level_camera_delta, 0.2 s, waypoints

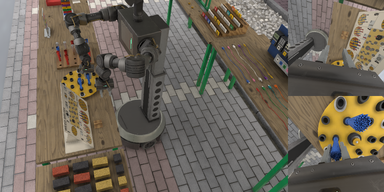R -385 1415 1411, 0 100 0, -100 0 -1, 26. L -195 1219 1063, 0 100 0, -97 0 -25, 42. Base. Camera 2343, 3 75 66, 100 -4 0

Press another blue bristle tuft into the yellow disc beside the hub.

R500496499500500500516 L501500501500499500500 B500500500
